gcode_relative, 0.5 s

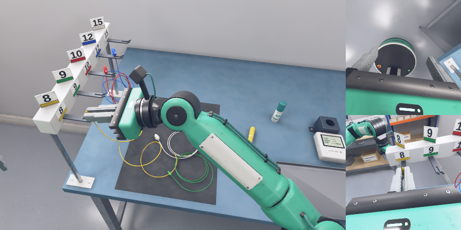R 403 -340 301, 58 77 -26, 80 -60 0, 6. L 500 -25 120, 0 0 -100, 0 -100 0, 110. Camera 0 -321 733, 56 -32 -76, -47 -88 2

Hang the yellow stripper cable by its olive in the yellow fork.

T1 G91 G1 X8.3 Y11.1 Z-5.6 A0.0 B0.0 C0.0 S0.2
